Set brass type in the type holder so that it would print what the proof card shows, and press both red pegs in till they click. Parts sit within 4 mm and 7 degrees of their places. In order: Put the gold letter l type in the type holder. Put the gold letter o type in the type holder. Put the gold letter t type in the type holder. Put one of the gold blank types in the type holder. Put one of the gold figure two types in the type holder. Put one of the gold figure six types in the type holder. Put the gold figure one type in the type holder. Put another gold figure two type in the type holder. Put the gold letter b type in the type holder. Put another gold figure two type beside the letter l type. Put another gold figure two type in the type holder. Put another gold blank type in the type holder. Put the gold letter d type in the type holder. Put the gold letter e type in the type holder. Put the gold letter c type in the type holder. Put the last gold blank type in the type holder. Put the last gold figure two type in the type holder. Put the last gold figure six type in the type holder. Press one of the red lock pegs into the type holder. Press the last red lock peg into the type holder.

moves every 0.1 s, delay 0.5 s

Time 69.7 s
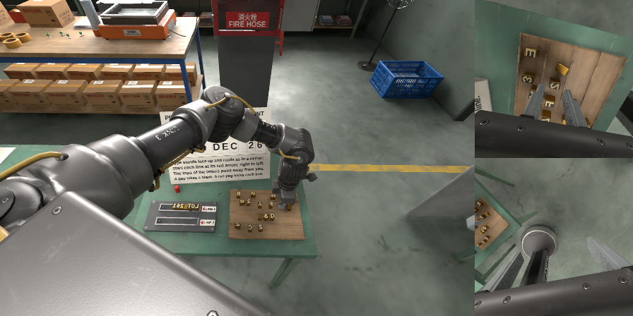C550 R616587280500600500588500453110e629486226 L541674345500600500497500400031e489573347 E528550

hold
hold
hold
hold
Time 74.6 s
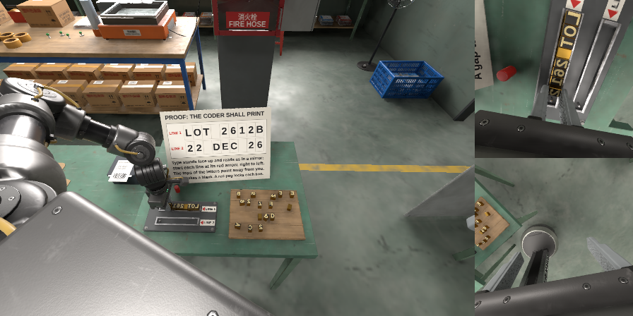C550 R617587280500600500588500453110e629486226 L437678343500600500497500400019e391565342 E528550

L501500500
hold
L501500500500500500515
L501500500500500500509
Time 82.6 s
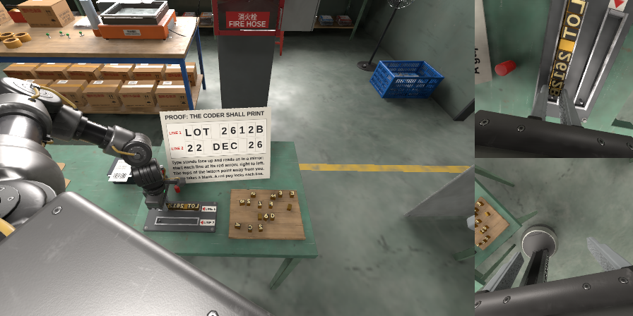C550 R617587280500600500588500453110e629486226 L434678343500600500497500400018e390565341 E528550

hold
hold
L500500500
hold
L500497500
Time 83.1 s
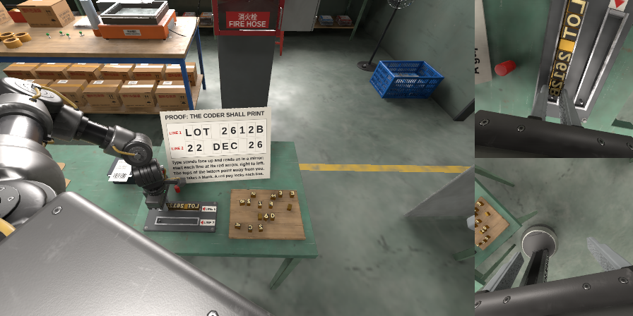C550 R617587280500600500588500453110e629486226 L434678343499600500497500400025e390565341 E528550

L500493500
L500488500
L500484500
L504483500
L509486501
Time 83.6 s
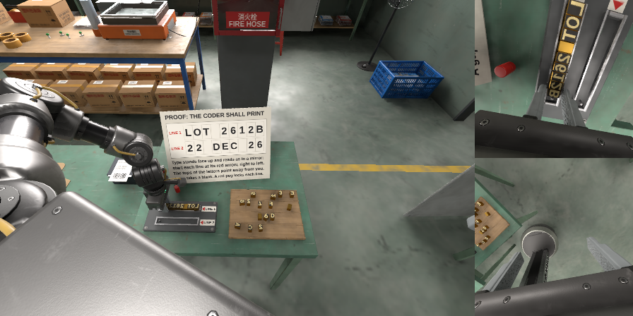C550 R617587280500600500588500453110e629486226 L434678343500600500497500400026e390565342 E528550

L522491501
L537493503
L551494504500501500500
L559495504e555502530
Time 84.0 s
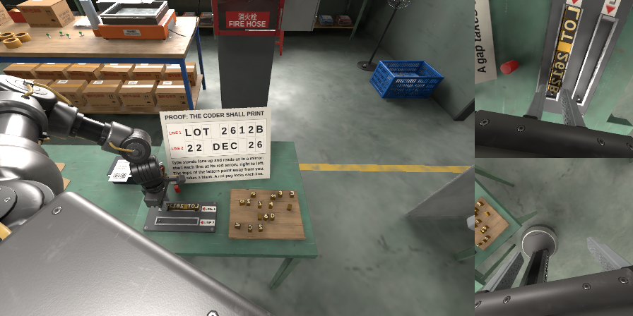C550 R616587280500600500588500453110e629486226 L434673343500600500497500400026e389563341 E528550

L563497504
L565497504500501500500
L564499503
L564501504
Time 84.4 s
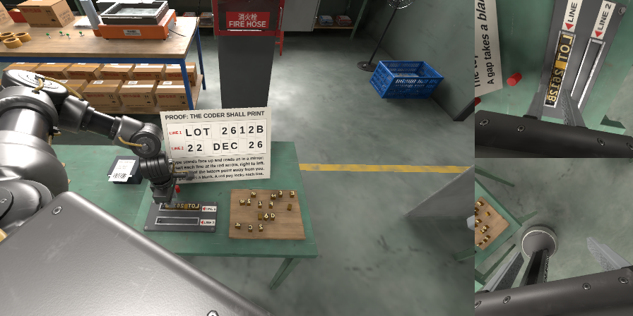C550 R617586280500600500588500453110e629486226 L445670344500600500497500400026e394562345 E528550

L563503504500501500500
L564505504
L561506503500501500500
L557507503
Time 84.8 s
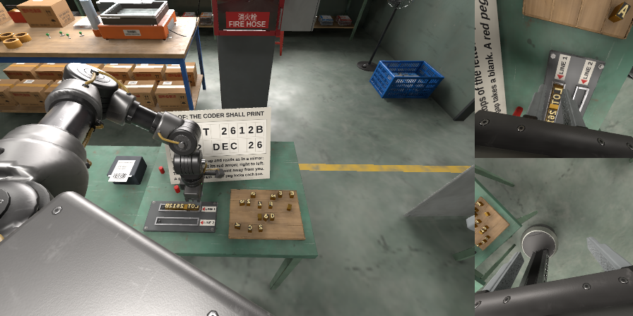C550 R616587280500600500588500453110e629486226 L469669345500600500495500400026e417564355 E528550

L546507503
L532508502500501499500
L517507501
hold
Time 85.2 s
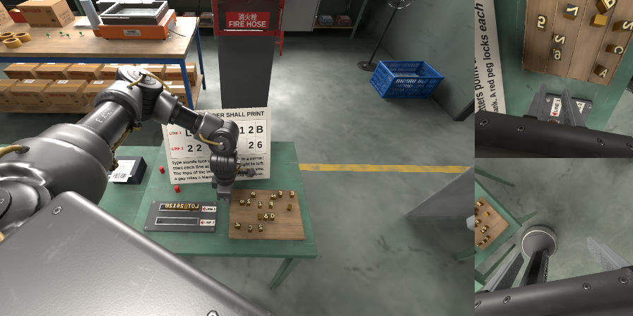C550 R616587280500600500588500453110e629486226 L494670347500600500495500400026e442567359 E528550

hold
hold
hold
L500503501
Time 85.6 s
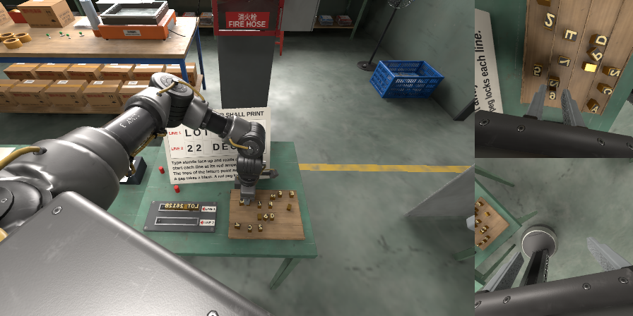C550 R616587280500600500588500453110e629486226 L510673348500600499493499400026e459571357 E528550

L500507501e503501499
L500511500
L500512500
L499511500
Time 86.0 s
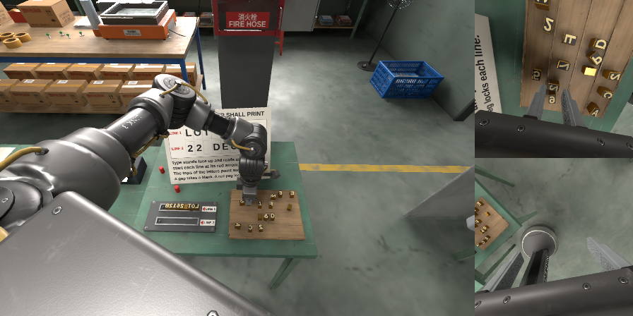C550 R617587280500600500588500453110e629486226 L512674348500600500493500400026e461572357 E528550

L500508500500501500483
hold
hold
L499500500
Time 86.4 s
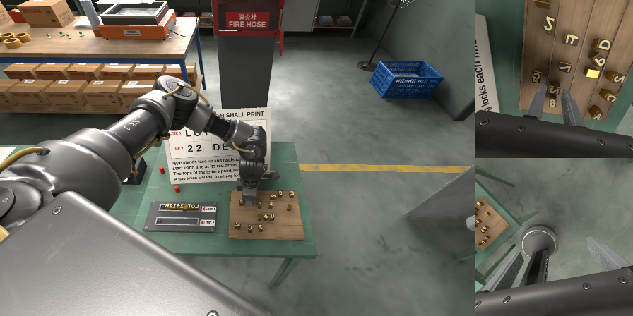C550 R616587280500600500588500453110e629486226 L512677348500600500493500400026e462572356 E528550

L499499500
L500494500
L500488500
L500482500
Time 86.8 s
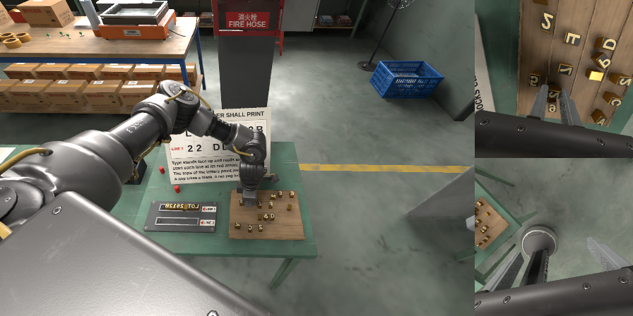C550 R616587280500600500588500453110e629487226 L512680348500600499492499400019e463575356 E528550

L499479499
L494480498500499500500
L486484495
L471489489
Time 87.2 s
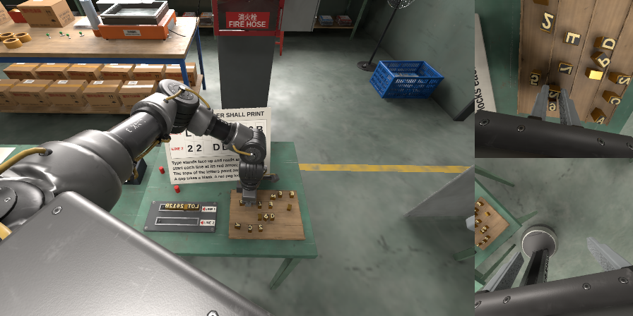C550 R617587280500600500588500453110e629487226 L512678348500600500492500400019e462574356 E528550

L458491484500499500500
L446493480
L440495477500498500500
L437498476
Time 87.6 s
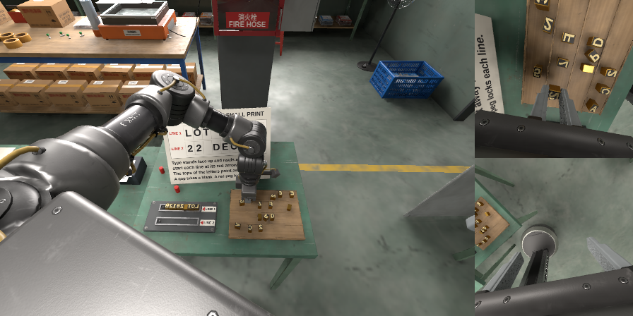C550 R616587280500600500588500453110e629487226 L510671348500600500493500400019e460569357 E528550

L438501476
L442504478499499501500e448502490
L449506480e455503488
L462509485500499500500e465504489
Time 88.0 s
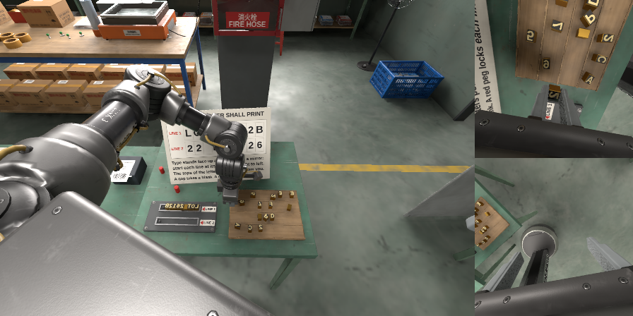C550 R616587280500600500588500453110e629487226 L493667341500600500494500400019e446567359 E528550

L476509491500499500500
L489507496
hold
L500500500
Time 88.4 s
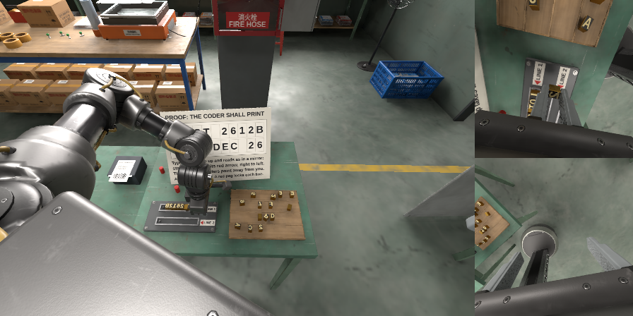C550 R617587280500600500588500453110e629486226 L470668332500600500496500400019e424568357 E528550

hold
hold
L500506499
L500511499
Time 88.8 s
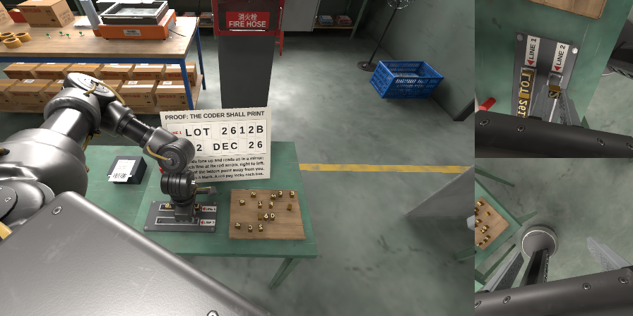C550 R617587280500600500588500453110e629486226 L461671329500600500497500400019e414569353 E528550

L500514499
L500513500
L500511500
L500509500
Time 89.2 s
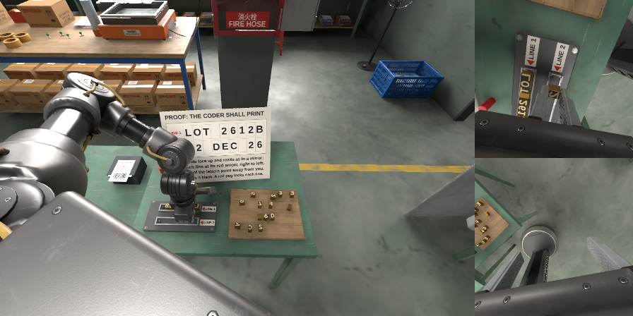C550 R616587280500600500588500453110e629486226 L461671329500600500497500400019e414569353 E528550

L500506500
L500503500
hold
hold
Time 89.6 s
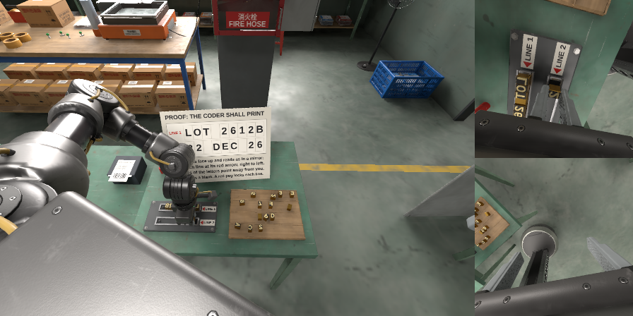C550 R616587280500600500588500453110e629486225 L461676329500600500497500400019e414572352 E528550

L500501499500500500515
L500501499500500500514
hold
L500500500
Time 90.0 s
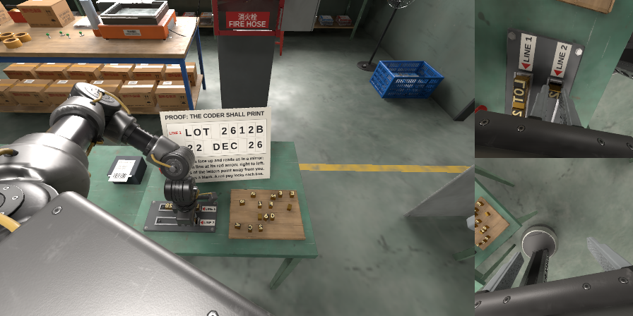C550 R617587280500600500588500453110e629486226 L461678329500600500497500400019e415574352 E528550

L500499500
L500495500
L500490500
L500485500
L501482500
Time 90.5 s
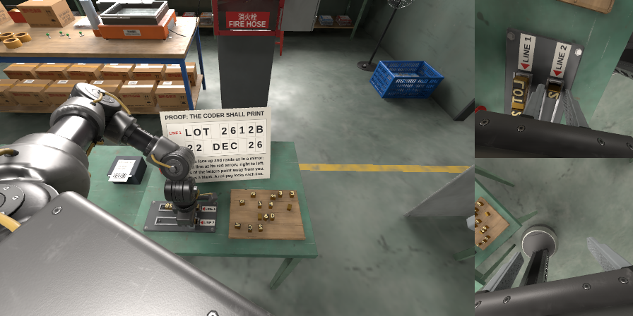C550 R617587280500600500588500453110e629486226 L461679329500600500497500400033e415574352 E528550

L506484500
L513488499500499500500
L527491497
L540493496500498500500
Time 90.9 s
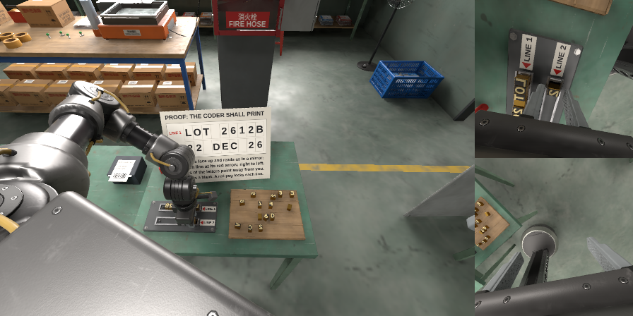C550 R616587280500600500588500453110e629486226 L461676329500600500497500400033e414573352 E528550

L552494495500497500500e561499513
L557496494500497500500
L559498493500497500500
L558500493500497500500
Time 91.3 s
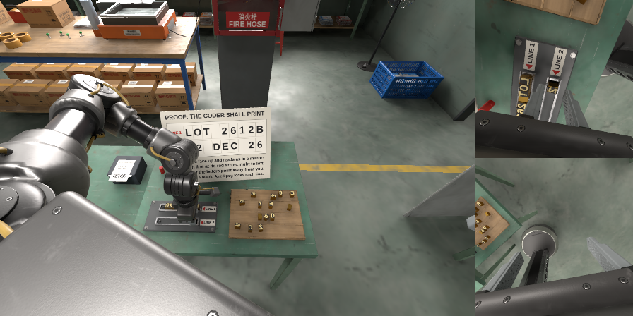C550 R617587280500600500588500453110e629486226 L464671329500600500498500400033e416570354 E528550

L558502494500497500500
L557505494500497500500
L554507494500497500500
L548508495
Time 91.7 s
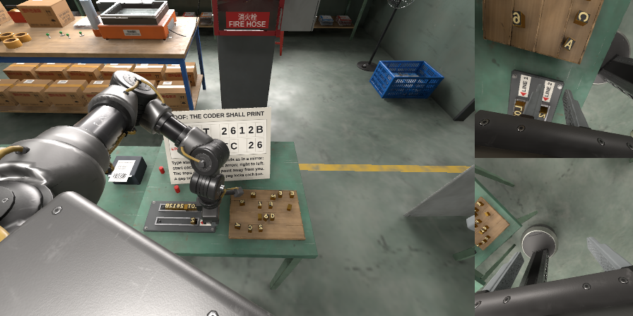C550 R616587280500600500588500453110e629486226 L484669326500600500501500400033e437570358 E528550

L535509496500498500500
L522509498
L510506499
hold
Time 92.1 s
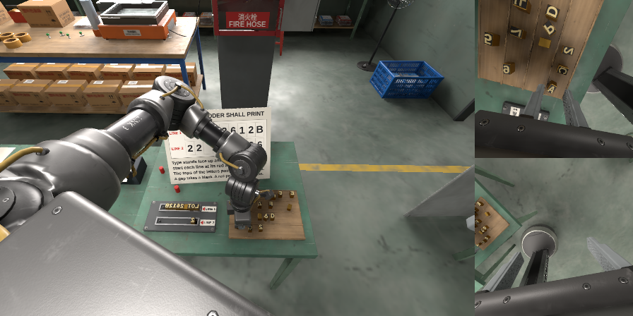C550 R617587280500600500588500453110e629486226 L507670324500600500506500400033e461573357 E528550

hold
hold
hold
L500503500
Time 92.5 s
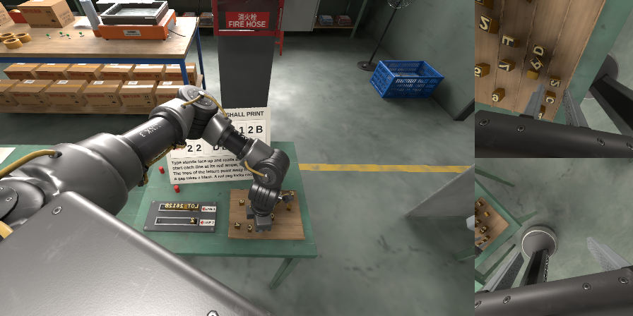C550 R616587280500600500588500453110e629486226 L519673323499600499508499400033e474576352 E528550

L500507500
L500511500
L500513500
L500511500
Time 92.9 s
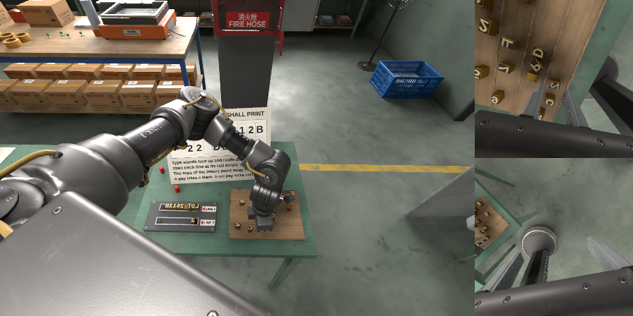C550 R617587280500600500588500453110e629486226 L520674323500600500508500400033e475576352 E528550

L500508500501500500477
L500504500
hold
hold
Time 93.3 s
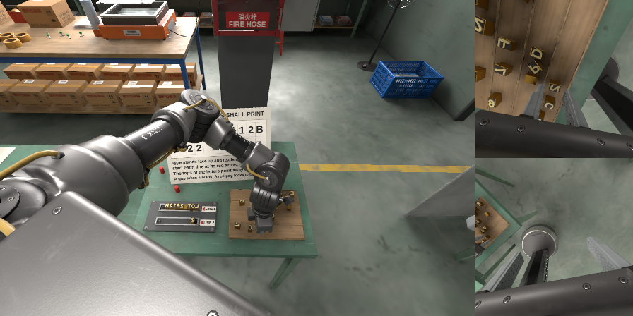C550 R617587280500600500588500453110e629486226 L520677323500600499508499400033e475578351 E528550

L500499500
L500494500
L500488500
L500482500
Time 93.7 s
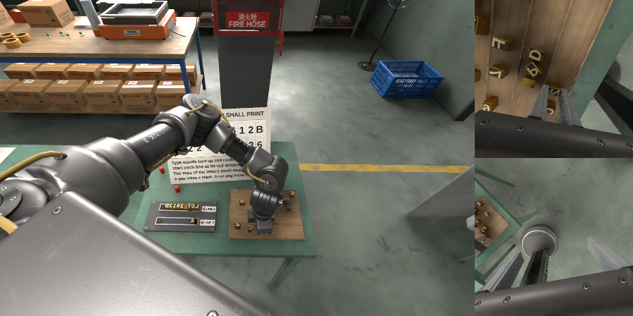C550 R616587280500600500588500453110e629486226 L520680323500600500508500400019e475580350 E528550

L498479500e500483506
L494481500
L485486501499501500500
L470490503
L456491505500502500500
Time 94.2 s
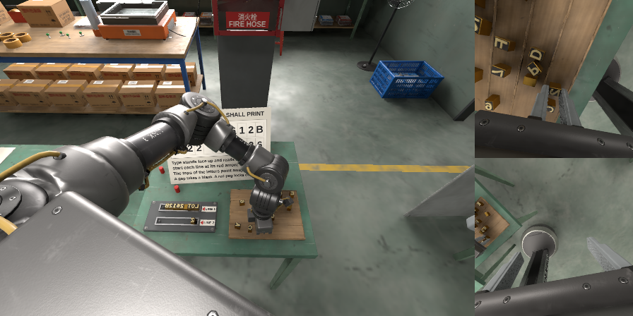C550 R616587280500600500588500453110e629486226 L520677323500600500508500400018e475579351 E528550

L444492505500503500500
L438494506500503500500
L436497506500503500500
L435499506500503501500e434494502
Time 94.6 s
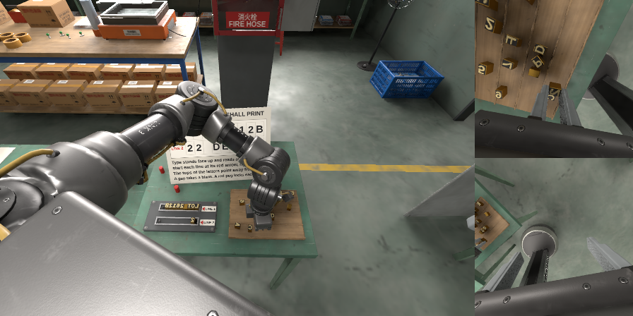C550 R616587280500600500588500453110e629486226 L517670323500600500507500400018e473573354 E528550

L436501505500503501500e433494497
L437502506500503500500e429493491
L441505506500503500500
L446506505
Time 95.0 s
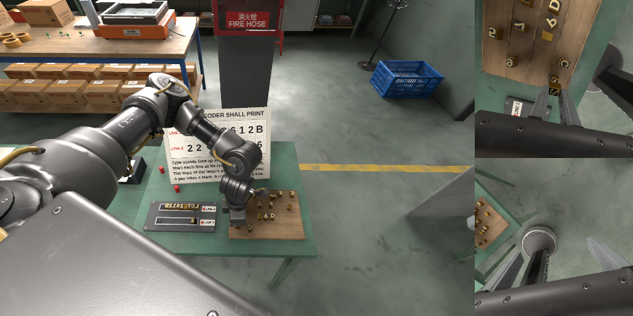C550 R617587280500600500588500453110e629486225 L498667325500600500504500400018e454571358 E528550

L461508503500502500500
L475508502
L489505502
L497502501
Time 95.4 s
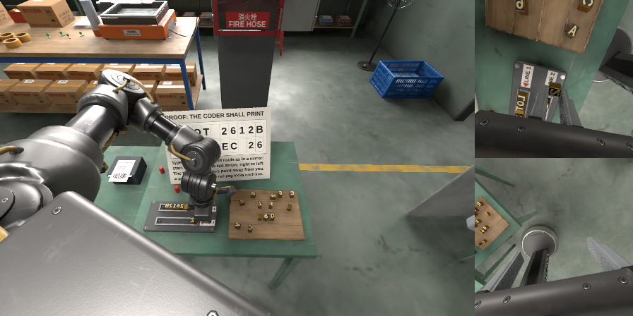C550 R616587280500600500588500453110e629486226 L473668327500600500500500400018e428569357 E528550

hold
hold
hold
L499506499
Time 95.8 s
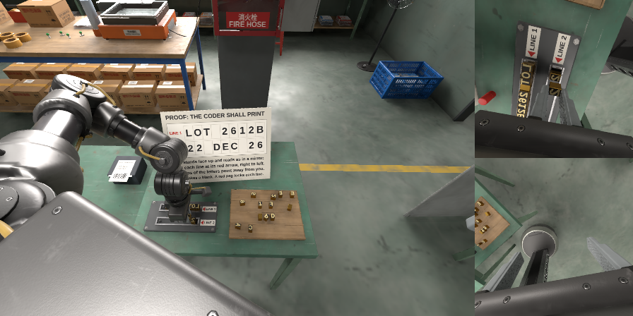C550 R617587280500600500588500453110e630487226 L456671329500600500497500400018e409569351 E528550

L500511499
L500514499
L501512500
L500511500
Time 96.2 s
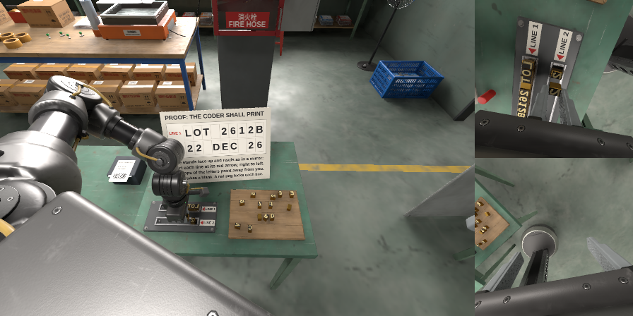C550 R616587280500600500588500453110e629486226 L455671329500600500497500400018e407569350 E528550

L500508500
L502506500
L505502500
L507500499
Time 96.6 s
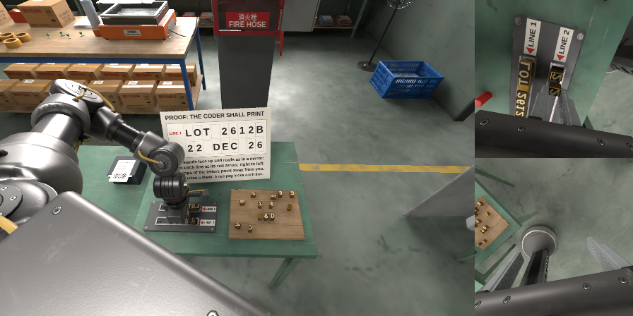C550 R617587280500600500588500453110e629486226 L455675329500600500497500400018e407571350 E528550

L507500499
L506501500
L504501500
hold
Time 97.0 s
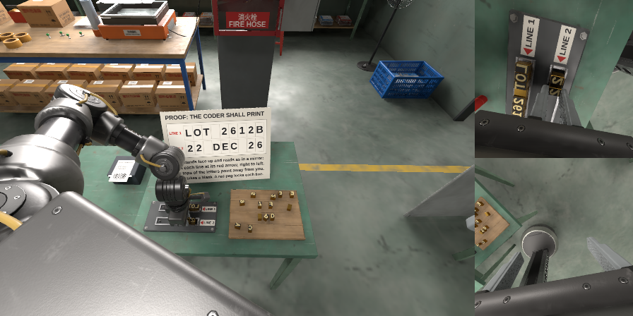C550 R617587280500600500588500453110e629486226 L455678329500600500497500400018e408574349 E528550

hold
hold
hold
L501501500500500500515
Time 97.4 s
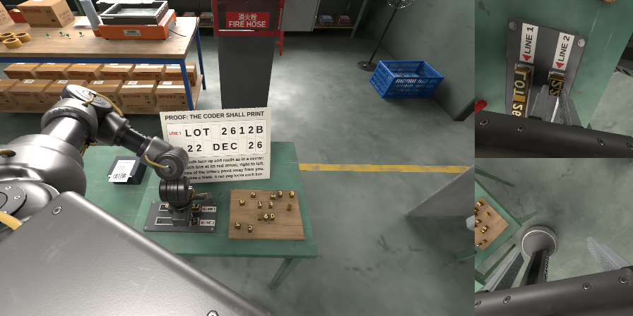C550 R616587280500600500588500453110e629486226 L458679329500600500497500400018e410574350 E528550

L501501500500500500514
hold
hold
hold
hold
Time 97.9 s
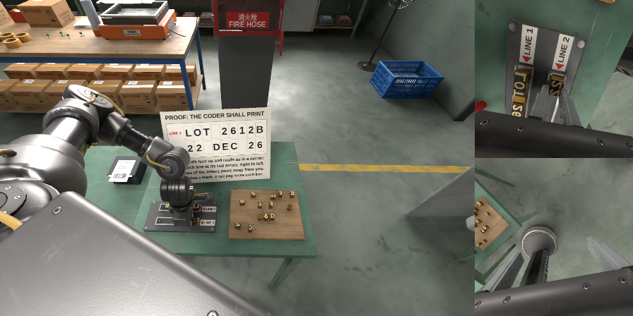C550 R617587280500600500588500453110e629486226 L458679329500600500497500400018e411574351 E528550

L500497499
L500493499
L500487500
L500483500
L503483500e504488505
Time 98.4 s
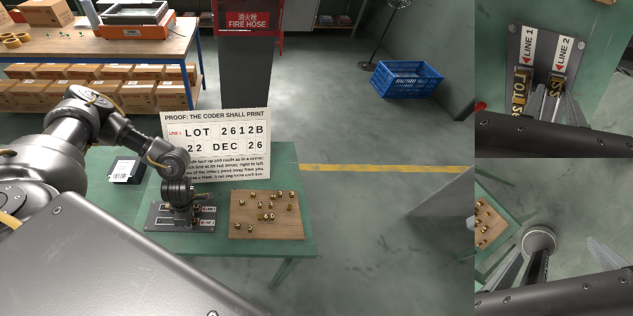C550 R616587280500600500588500453110e629486226 L458679329500600500497500400032e411575351 E528550

L509486500
L521490502
L535492503500499500500
L549494504
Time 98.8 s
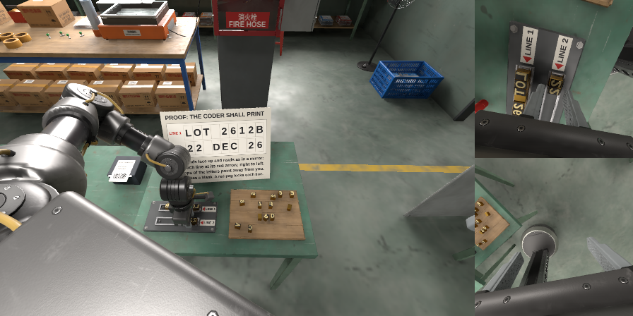C550 R617587280500600500588500453110e629486226 L458677329500600500497500400032e411573351 E528550

L557495504500499500500
L560497504500498500500
L561499504e563500505
L561501504500499500500
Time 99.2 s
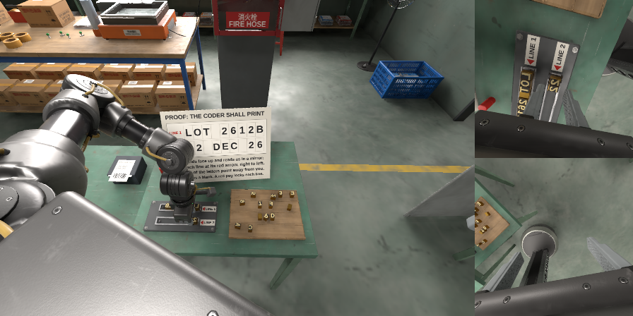C550 R617587280500600500588500453110e629486226 L462671329500600500497500400032e415569353 E528550

L561503505500499500500
L559506504
L554508504500499500500
L544509503500499500500
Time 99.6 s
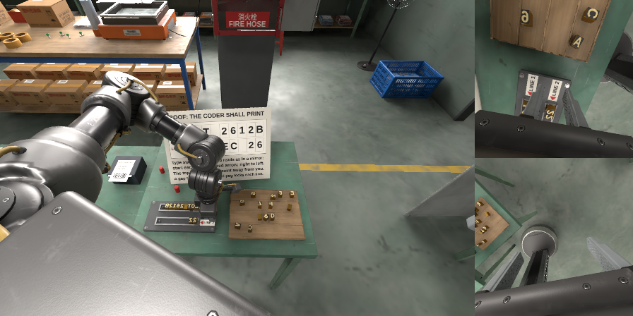C550 R616587280500600500588500453110e629486226 L482669331500600500499500400032e436570358 E528550

L530509502
L516507501
L506504500
hold
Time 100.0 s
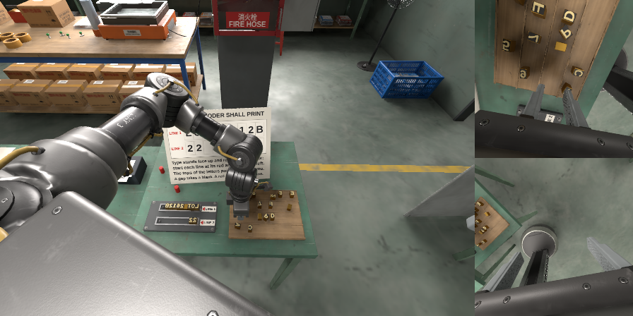C550 R616587280500600500588500453110e629486226 L506670332500600500501500400032e459571357 E528550

hold
hold
L500503500
L500507501
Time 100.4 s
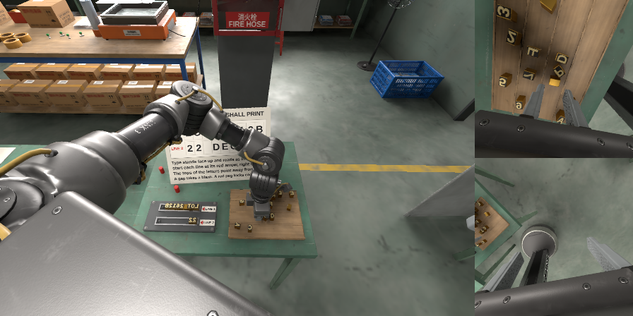C550 R616587280500600500588500453110e629486226 L519673333499600500502500400032e471574354 E528550

L500511501
L500512500
L499511499
L499508500500501500477
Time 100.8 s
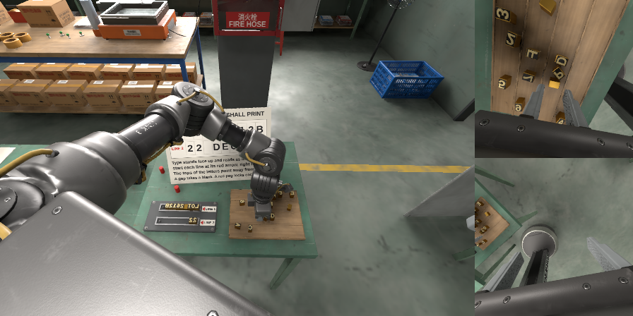C550 R617587280500600500588500453110e629486226 L520674333500600500502500400032e472574354 E528550

L500504500
hold
hold
hold
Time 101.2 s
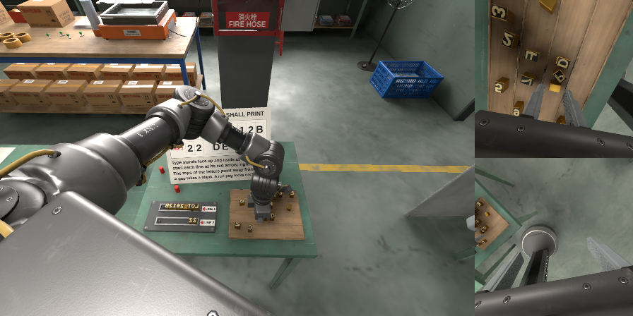C550 R616587280500600500588500453110e629486226 L520677333500600500502500400032e472577353 E528550

hold
L500499500
L500494500
L500488500
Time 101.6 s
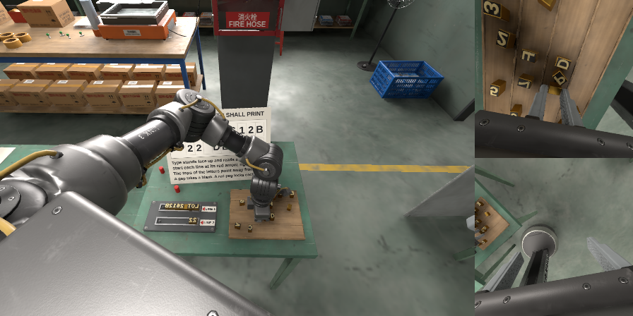C550 R616587280500600500588500453110e629486226 L520680333500600500501500400019e472578352 E528550

L500481500
L498478500
L493481500
L485486499
L470490498
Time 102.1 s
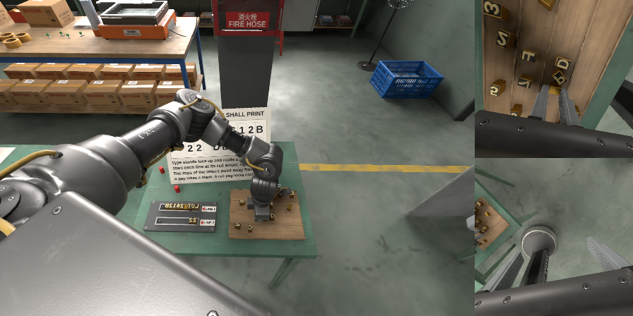C550 R616587280500600500588500453110e629486226 L520679333500600500501500400018e472578352 E528550

L455491497e462491510
L442493496500501500500e450491510
L436495495e443494507
L434497495500501500500e438497503
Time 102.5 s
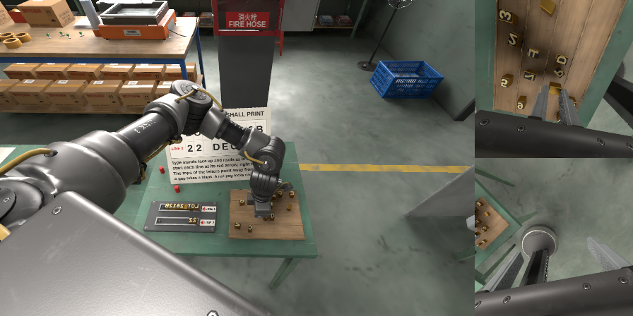C550 R616587280500600500588500453110e629486226 L519671333500600500501500400018e470573354 E528550

L434498496500501500500e435496499
L434501496e434496494
L435503495499502500500
L439505495
